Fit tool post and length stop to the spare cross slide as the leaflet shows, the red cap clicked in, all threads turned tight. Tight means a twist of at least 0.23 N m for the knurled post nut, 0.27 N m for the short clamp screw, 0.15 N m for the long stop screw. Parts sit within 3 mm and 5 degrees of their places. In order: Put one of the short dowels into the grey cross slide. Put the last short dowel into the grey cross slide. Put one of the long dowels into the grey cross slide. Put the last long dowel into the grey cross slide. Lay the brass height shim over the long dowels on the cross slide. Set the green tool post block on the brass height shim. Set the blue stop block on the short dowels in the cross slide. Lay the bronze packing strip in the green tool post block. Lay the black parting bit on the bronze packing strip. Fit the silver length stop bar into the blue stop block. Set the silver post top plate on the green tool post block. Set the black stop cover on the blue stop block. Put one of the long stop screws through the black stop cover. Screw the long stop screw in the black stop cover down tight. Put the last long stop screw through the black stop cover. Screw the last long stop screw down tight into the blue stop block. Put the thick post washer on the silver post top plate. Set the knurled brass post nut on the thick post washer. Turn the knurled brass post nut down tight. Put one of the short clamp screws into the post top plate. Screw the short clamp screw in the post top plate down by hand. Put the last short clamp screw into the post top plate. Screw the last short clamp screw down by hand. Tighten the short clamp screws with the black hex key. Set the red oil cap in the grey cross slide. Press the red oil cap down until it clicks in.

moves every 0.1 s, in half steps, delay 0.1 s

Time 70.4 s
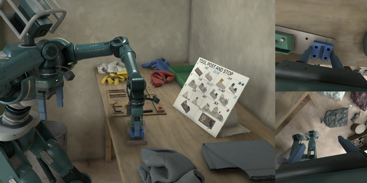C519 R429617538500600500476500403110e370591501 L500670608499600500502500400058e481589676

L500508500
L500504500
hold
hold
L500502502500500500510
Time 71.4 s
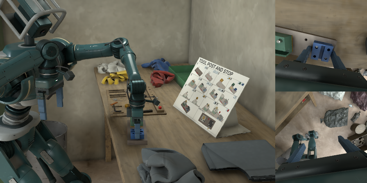C519 R429617538500600500476500403110e370591501 L500672608499600500502500400066e481590676

L499452504500504500500
L494440511500508500500
L487438534500520500500
L479444564500540500500
L471460589500556500500
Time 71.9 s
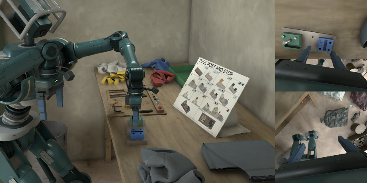C519 R429617538500600500476500403110e370591501 L498658613500600500491500400066e481583681

L464478607500566502500
L461494615500570502500e479492616
L461500617500572502500
L460502619502574500500
L459502617502574500500
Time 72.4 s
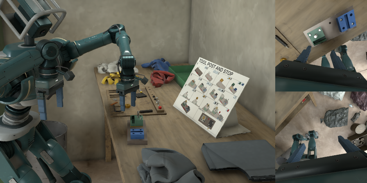C519 R429617538500600500476500403110e370592501 L489654642500600499434499425066e476579711

L461502617502574502500
L461502617502574502500
L461502619500574502500
L460502619500574502500
L460502619502572500500
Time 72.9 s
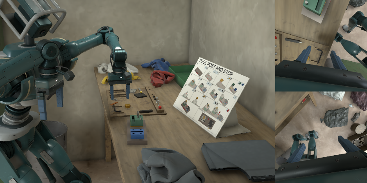C519 R429617538500600500476500403110e370592501 L478654674499600499401499484066e459587743

L461504619502574500500
L463514615502570502500
L464530609502566502500
L471550589502554502500e393566526
L479570562502538502500
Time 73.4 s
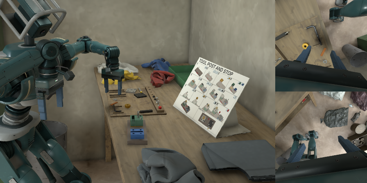C519 R429617538500600500476500403110e370591501 L468658704500600499412500547066e426604763

L491570534502522500500
L494556517
L499534506
L500514502
hold
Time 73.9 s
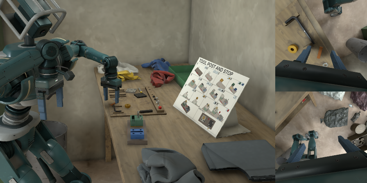C519 R429617538500600500476500403110e370591501 L466672710499600500419500559066e415610765

hold
L500500500500500500460
L500500500500500500460
L500500500500500500461
hold
hold
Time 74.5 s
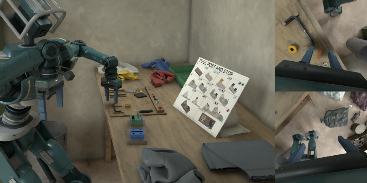C519 R429617538500600500476500403110e370591501 L466672710499600500419500559044e415610765

hold
hold
hold
L500502500
L502514500
L502524500500502500500e510484500
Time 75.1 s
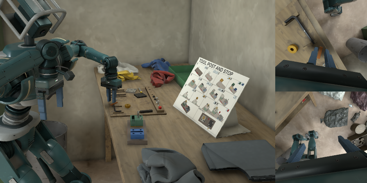C519 R429617538500600500476500403110e370591501 L466672710500600500419500559023e415610765

L500522500e508482501
L500516500
hold
hold
hold
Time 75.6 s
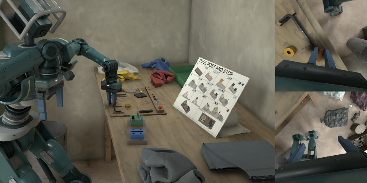C519 R429617538500600500476500403110e370591501 L466676710499600500420500560023e417608765

L500500500500500500477
hold
hold
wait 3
L500498500
L500492500
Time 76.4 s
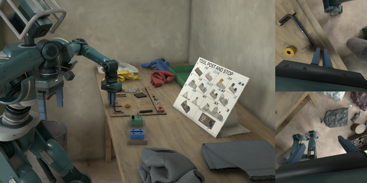C519 R429617538500600500476500403110e370592501 L466676710499600500420500560011e417608765

L501480496
L504468487
L511460464500496500500
L520458434500492500500
L528464407500488500500
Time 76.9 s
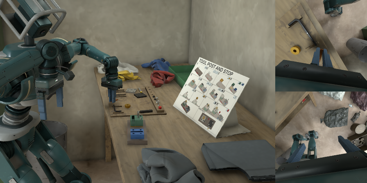C519 R429617538500600500476500403110e370592501 L468670707500600500419500559011e420607764

L534474392500486500500
L537482383500486500500
L537486383498486500500e624452412
L537486381498484500500
L537484381498484498500
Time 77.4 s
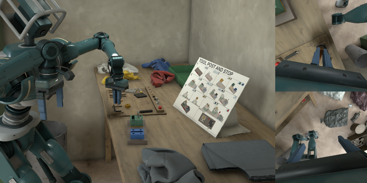C519 R429617538500600500476500403110e370591501 L476663678499600501412499548011e454594748

L537486381498484498500
L537486381498484500500
L537486381500486500500e558480388
L537486383500486498500e545482386
L537490385500486498500e535492387
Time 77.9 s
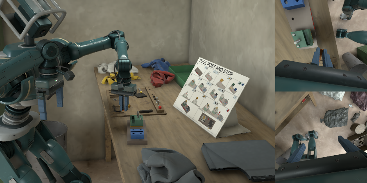C519 R429617538500600500476500403110e370592501 L486660646499600501406498535011e476588719

L534500394498486500500e526504393
L527516413498488500500
L520530442
L512538472500496498500
L507536491
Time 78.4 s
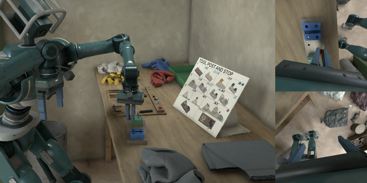C519 R429617538500600500476500403110e370591501 L493662621498600500403498524011e482589693

L502528500
hold
hold
hold
L500502502
L501502504
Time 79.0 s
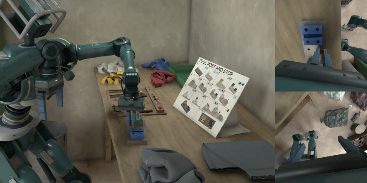C519 R429617538500600500476500403110e370591501 L494667620499600500403499523011e483592691

L499502504
L497500507
L495500507
L497500507500498500500
L501500506500488500500
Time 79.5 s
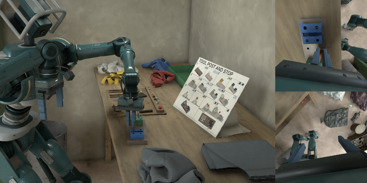C519 R429617538500600500476500403110e370591501 L493668621499600500403499523011e483592693

L507500505500478500500
L509500507500472500500
L511500506500472500500
L509500509500478500500
L508500511500484500500
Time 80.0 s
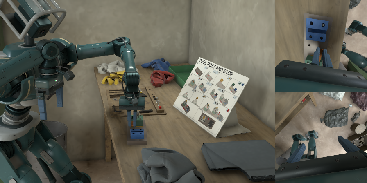C519 R429617538500600500476500403110e370591501 L495668623499600500400499505011e483592694

L503500510500492500500
hold
hold
hold
hold
L499500508
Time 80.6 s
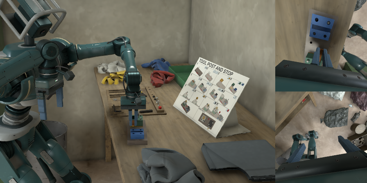C519 R429617538500600500476500403110e370591501 L496668624499600500400499497011e482592696

L501500518
L500506524
L500510524
L500510514
L501506504
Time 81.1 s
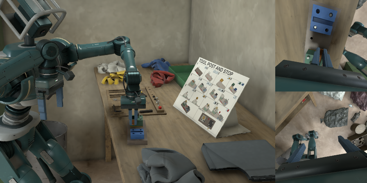C519 R429617538500600500476500403110e370591501 L496669629499600500400499497011e482592700

L500504500
hold
hold
L500504500500500500510
L500504500500500500507
hold
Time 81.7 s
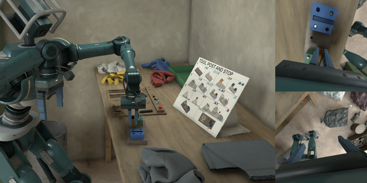C519 R429617538500600500476500403110e370591501 L496670629499600500400499497019e482593700

hold
L501500494
L502500486
L501498480
L501498478
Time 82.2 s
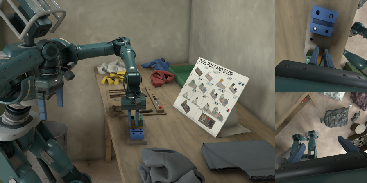C519 R429617538500600500476500403110e370591501 L496670627499600500400499497018e482593699

L495498481
L488500490
L485500496
L484500500
L489500506
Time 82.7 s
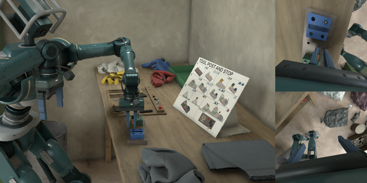C519 R429617538500600500476500403110e370591501 L494670624499600500400499497018e483593695

L494500513
L499500518
L501500520e496492517
L501500518
L500500512
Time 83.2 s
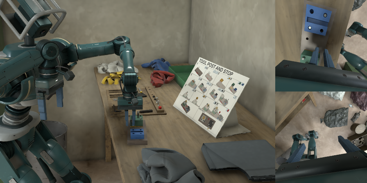C519 R429617538500600500476500403110e370592501 L493670628499600500400499497018e482592699

L499500508
hold
hold
L500498498
L501492496
L501478496
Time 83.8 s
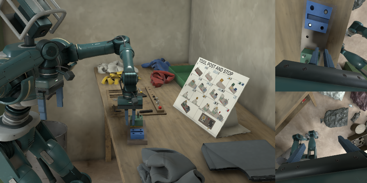C519 R429617538500600500476500403110e370592501 L492669629499600500400499497018e482592700

L500464498
L499452504500504500500
L502446516500510500500
L510446537500526500500
L513452561500544500500
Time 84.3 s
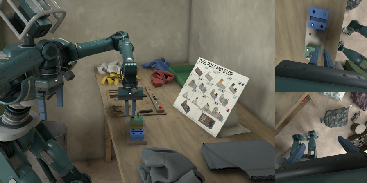C519 R429617538500600500476500403110e370592501 L493658631500600500400500503018e480587703

L519466584500562502500
L523480600500572502500
L524492606500578500500e463506587
L522500608502580500500
L524508606502580500500
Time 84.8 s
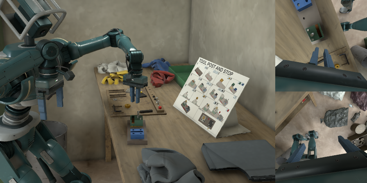C519 R429617538500600500476500403110e370592501 L499651656499600499421500561018e473586724

L524516604502578500500
L520536590500568500500
L517556574500556500500
L513568549502538500500
L506570527502522500500
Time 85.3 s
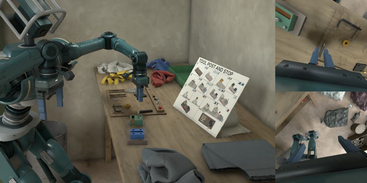C519 R429617538500600500476500403110e370592501 L504660679499600500470500595018e462594740

L502556512
L501538504500502500500e504506497
L500518500
hold
L500500500
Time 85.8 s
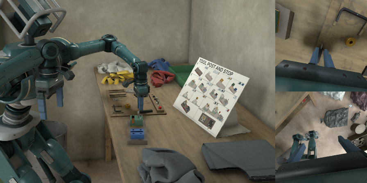C519 R429617538500600500476500403110e370591501 L505671682499600500476500597018e462597741

hold
L500502500500500500505
L500514498
L498526498500502500500
L498526500
L500516500
